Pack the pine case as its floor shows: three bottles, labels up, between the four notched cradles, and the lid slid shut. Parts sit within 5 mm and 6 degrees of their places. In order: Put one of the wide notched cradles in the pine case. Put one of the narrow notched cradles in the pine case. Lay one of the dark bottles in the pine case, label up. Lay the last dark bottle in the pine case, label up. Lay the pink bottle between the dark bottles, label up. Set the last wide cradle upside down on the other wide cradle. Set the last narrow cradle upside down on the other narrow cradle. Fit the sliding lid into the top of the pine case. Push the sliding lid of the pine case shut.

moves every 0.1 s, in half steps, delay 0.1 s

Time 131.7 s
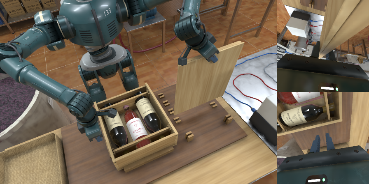C549 R444667337500600499539499408020e382589373 L560623396557578523462501592020e545576457

hold
hold
hold
B497500500
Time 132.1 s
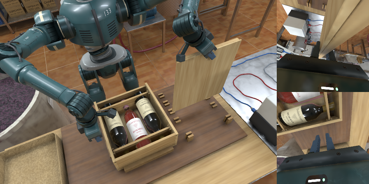C549 R444667336500600499539499408020e382589373 L560623397557579524461500592020e546576458

B490498500
B479496500
B468495500
B458493500
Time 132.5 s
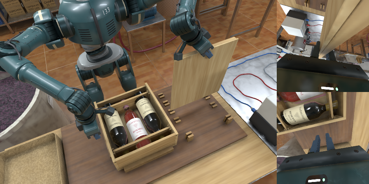C549 R440667343500600499539499408020e378589380 L556623403557579524461500592020e541576464

B449492500
B442490500
R498498502 B437490500
B434489500
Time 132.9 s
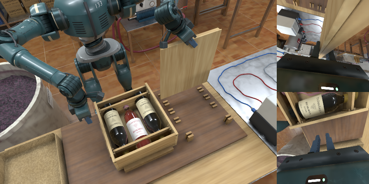C549 R427667363500600499539499408020e365589400 L543623424557579524461500592020e529576484

B432489500
B432488500
B434489500
B439490500
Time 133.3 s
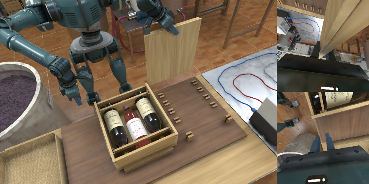C549 R411667388500600499539499408020e350589424 L527623449557578524461501592020e513576509

B444491500
B453492500
B462494500
B471495500
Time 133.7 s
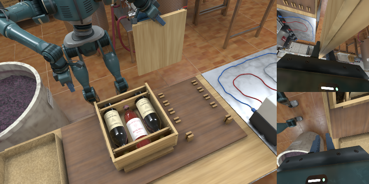C549 R400667406500600499539499408020e338589442 L516623466557579524461500592020e502576527

B482497500
hold
hold
R502502498500500500520 B500500500
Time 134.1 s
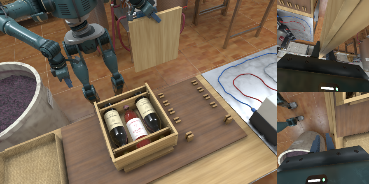C549 R398667409500600499539499408020e336589446 L514623470557579524461500592020e500576530

R502502502501502496500 L495502503500496500500
R499500506501502492500 L490504510500490502500
R503506509503504484500 L483514515500482502500
R506512511504506478500 L479526517499474504500
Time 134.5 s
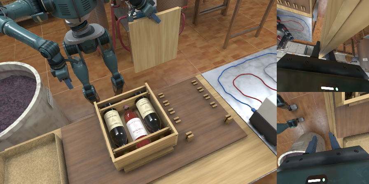C549 R398667410504600499538498408040e334589446 L512624472555579526457500590020e500576530

R506514513505508470500 L472532524501468504500e493498491
R507512517504510466500 L467532527501462506500e491494490
R507512519506512465500 L465530527501460506500e495502491
R509512520506510465500 L467532527501460506500e503514492
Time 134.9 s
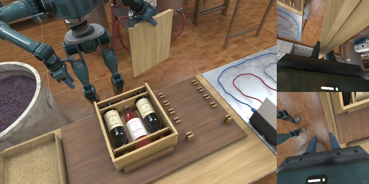C549 R399670413525597501531493405040e324592446 L506631477544581539436498577020e499577528

R509512518506510463500 L469532525503462509500e507518495
R507512517506510463500 L467528525503462509500e509518497
R505510517506510465500 L466526523503462509500e506514499
R507510517506512465500 L466526523501462508500
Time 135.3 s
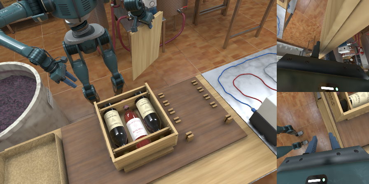C549 R401673418553585502520490403040e309601448 L499638483525582552415492553020e500581527

R507510517504512464500 L466524521500462510500
R507510517504510462500 L466524519502462511500
R507508517506510463500 L467522517502462512500
R505508517506510463500 L469520515502462514500
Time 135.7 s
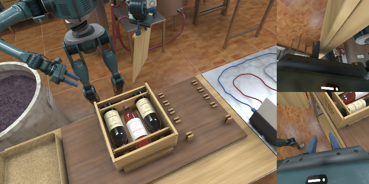C549 R403674421573568499509489401040e299610451 L492644487503583556405485527020e503584529

R505508517506510465500 L469518515502462514500
R505508517506510465500 L467518513500464514500
R505506517506510463500 L468518511500466514500
R503506517504510462500 L470516507499464516500
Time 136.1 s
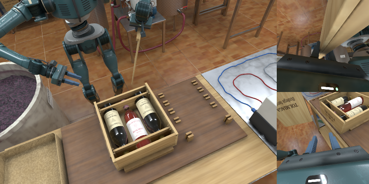C549 R404676425588547495499492400040e292624457 L485648490480581554403475501020e507589533

R503506517504510462500 L470516507499464518500
R501506516506510465500 L468516507497464518500
R500506512506510466500 L469516505497464518500
R498504510503510472500 L469514503497466518500
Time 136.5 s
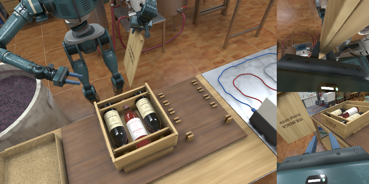C549 R405677428597524490490497401040e288643466 L479651491456578544410463476020e511593540

R499504508501506480500 L469516501497466518500
R499502506502504486500 L469514501495464517500
L469516503495464519500
L469516501495466519500e517544554
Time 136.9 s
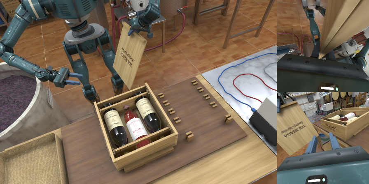C549 R404678429598514486486499401040e287650472 L473655491439573531422453458020e514597547

L467518501495466517500e514542551
L465522502493464515500e509528554
L461524504493464515500e506522558
L461526504494464513500
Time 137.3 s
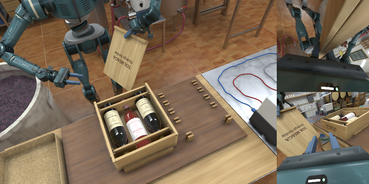C549 R404678429598514486486499401040e287651472 L465660492425565507444442441020e517606561

L461528502492464513500
L461528502490464510500
L459530503490464510500
L459530503490464510500
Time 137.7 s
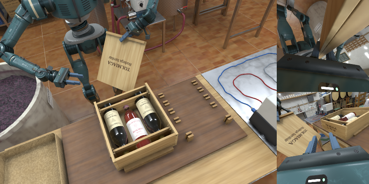C549 R404678429598514486486499401040e287651472 L456666493421559482466434433020e517611572

L461532502488464508500
L462532500487464506500
L462530500487464506500
L464528500485464506500
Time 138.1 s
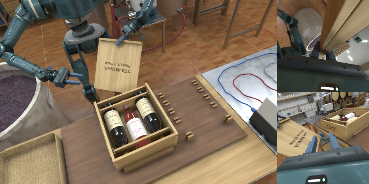C549 R404678429598514486486499401040e287651472 L448673493427553456488427433020e516614580

L462528500481466503500
L462526500479468503500
L464522498482474501500
L468518499482478497500
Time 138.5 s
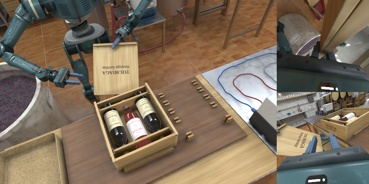C549 R404678429598514486486499401040e287651472 L440679493439544434504419442020e516619580

L468512495479482494500
L467510490473482493500
L466508486467482492500
L471504481466484488500
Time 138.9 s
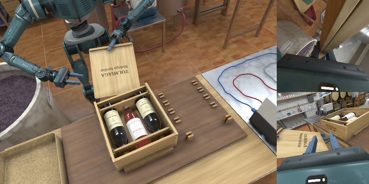C549 R404678429598514486486499401040e287651472 L434682492450535421507410456020e516626576

L473504477466488488500
L476504472466488488500
L479508468466484488500
L482510464467482490500
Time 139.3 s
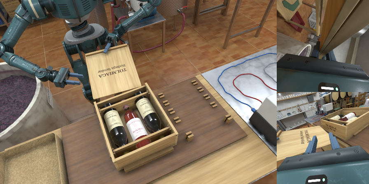C549 R404678429598514486486499401040e287651472 L428683486463514408502401484020e511644563

L484510465473484493500
L487506471481488495500
L493502483487492496500
L497500493
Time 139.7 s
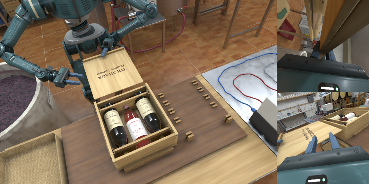C549 R404678429598514486486499401040e287651472 L425685480473502404500400498020e505654556

hold
hold
hold
L501498496
L503500492496500499500
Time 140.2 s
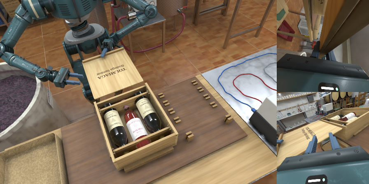C549 R404678429598514486486499401040e287651472 L425685480473501404500400499020e505654556

L504500489
L504500489
L503498492
L503498496496498499500
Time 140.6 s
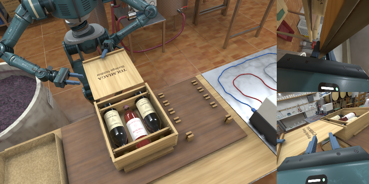C549 R404678429598514486486499401040e287651472 L425686478473500404500400500020e505654555

hold
hold
L498498498
L499498496496500497500
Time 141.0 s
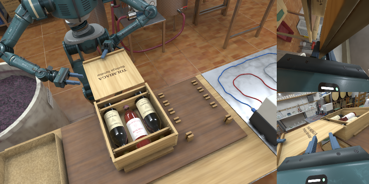C549 R404678429598514486486499401040e287651472 L426685477474500404500400500020e504655555

L499496494
L501496492
L502498488
L504498487
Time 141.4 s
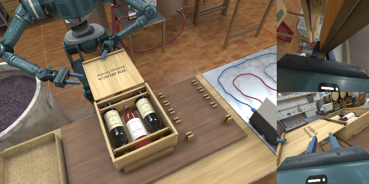C549 R404678429598514486486499401040e287651472 L426685476474499404499400501020e504655554

L504498487
L506498489
L504498490
L504498490
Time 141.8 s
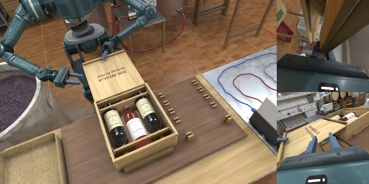C549 R404678429598514486486499401040e287651472 L427685474473499404500400501020e504654553

L504498490
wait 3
L501498494
L498498500
L494498509
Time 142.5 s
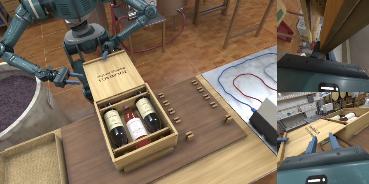C549 R404678429598514486486499401040e287651472 L427685474473499404499400501020e505654554

L491498519
L490498521
L493498515
hold
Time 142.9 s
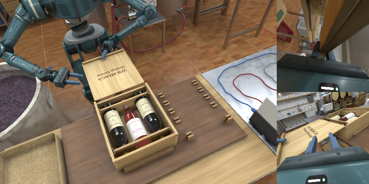C549 R404678429598514486486499401040e287651472 L425685477474499403499400501020e504655555

hold
hold
L500500498
L501502496
L503502492
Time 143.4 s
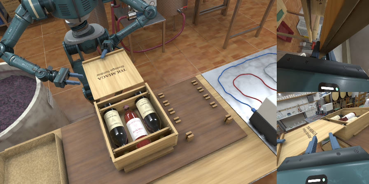C549 R404678429598514486486499401040e287651472 L425685477474499404499400501020e504655555

L504502490
L504502489
L504500487
L506498487
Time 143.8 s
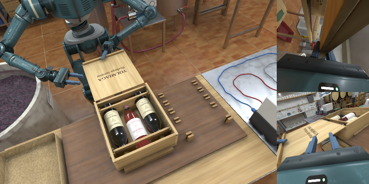C549 R404678429598514486486499401040e287651472 L426686475474499404499400501020e504655554

L506498487
L504498490
L503498494
hold
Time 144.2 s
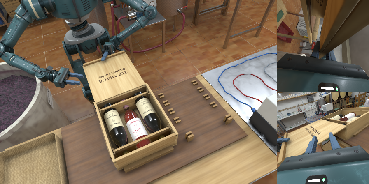C549 R404678429598514486486499401040e287651472 L427686473474499404499400501020e504655553

L502498498
hold
hold
L503496494
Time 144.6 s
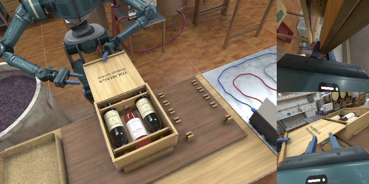C549 R404678429598514486486499401040e287651472 L427686472474499404499400501020e504655553

L509496485
L517494470500502500500
L524492455e508480479
L531492438
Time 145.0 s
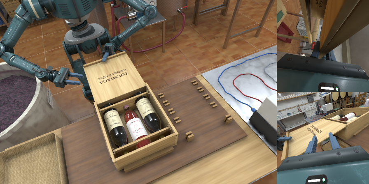C549 R404678429598514486486499401040e287651472 L429686469473500404500400500020e505654553

L533494426
L536496419
L537496415
L537496413e493490456
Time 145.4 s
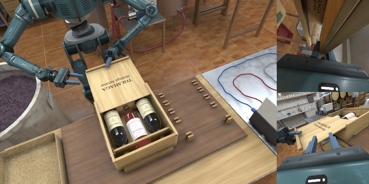C549 R404678429598514486486499401040e287651472 L435685455472501404500400499020e505650546

L537496411e492488454
L537496413e487492455
L539496413e485494457
R500500500 L539496413e481496454
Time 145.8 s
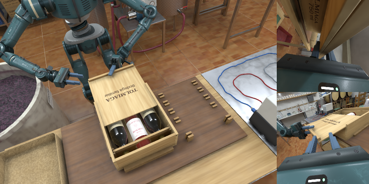C549 R404678429598514486486499401040e287651472 L443685436472501404500400499020e503648537

L537494415e477496454
L533494424e477496456
L527492436496498499500
L519492457
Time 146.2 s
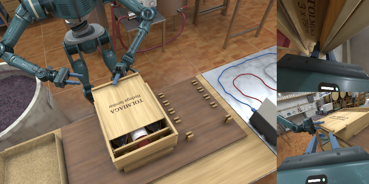C549 R404678429598514486486499401040e287651472 L451686417472501404500400499020e497647526

L513490474
L506490487
hold
hold
